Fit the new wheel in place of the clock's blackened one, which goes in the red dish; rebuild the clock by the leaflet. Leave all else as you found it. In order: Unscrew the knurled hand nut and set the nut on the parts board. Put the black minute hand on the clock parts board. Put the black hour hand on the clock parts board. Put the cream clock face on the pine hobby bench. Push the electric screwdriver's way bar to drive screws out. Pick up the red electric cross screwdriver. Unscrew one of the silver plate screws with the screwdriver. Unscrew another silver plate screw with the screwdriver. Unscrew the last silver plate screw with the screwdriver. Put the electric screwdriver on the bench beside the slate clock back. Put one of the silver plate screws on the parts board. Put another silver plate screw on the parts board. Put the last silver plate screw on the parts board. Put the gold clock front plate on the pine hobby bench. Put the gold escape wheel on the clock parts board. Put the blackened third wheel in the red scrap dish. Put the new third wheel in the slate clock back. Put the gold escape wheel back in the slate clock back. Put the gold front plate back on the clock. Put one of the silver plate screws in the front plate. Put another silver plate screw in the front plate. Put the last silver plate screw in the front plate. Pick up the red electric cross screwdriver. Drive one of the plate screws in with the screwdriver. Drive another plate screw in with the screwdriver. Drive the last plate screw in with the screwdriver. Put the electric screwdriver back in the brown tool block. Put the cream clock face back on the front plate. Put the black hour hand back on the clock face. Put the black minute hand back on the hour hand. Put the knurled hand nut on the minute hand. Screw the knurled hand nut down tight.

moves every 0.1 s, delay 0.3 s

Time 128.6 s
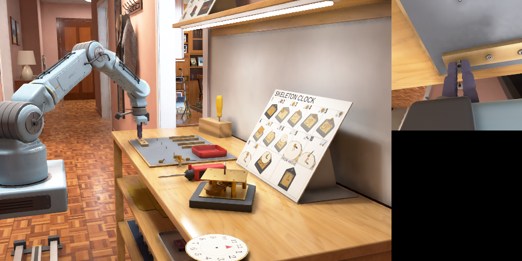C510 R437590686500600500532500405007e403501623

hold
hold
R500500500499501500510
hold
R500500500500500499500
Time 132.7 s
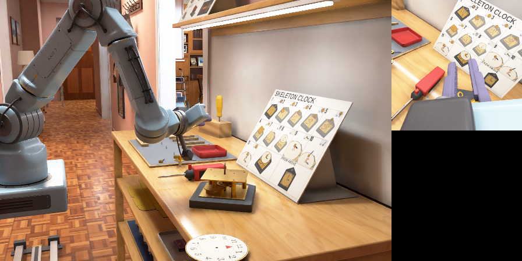C510 R506548538566507575565445448018e436473514

R514493466492489476500
R512494469490490477500
R511496468489490477500
R513499467488490478500
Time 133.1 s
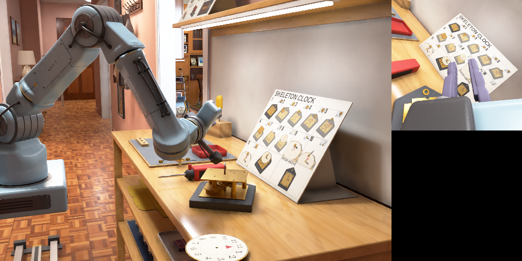C510 R513544521551491586548420463018e441485499

R514506466488491480500
R513520466490492484500
R512534470492493488500
R508536482494495492500
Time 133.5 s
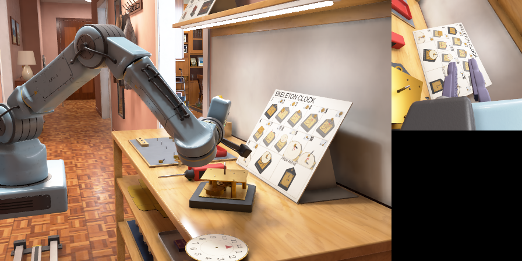C510 R518543507533491594521404484018e445497490

R503530493495496494500
R500517499
R500506500
R500500500500500500500
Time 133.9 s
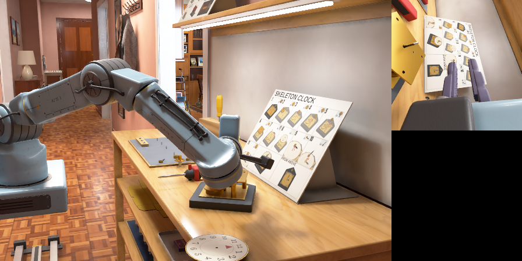C510 R523555495522499598503400498018e450517482

hold
hold
R495511500
R491525499
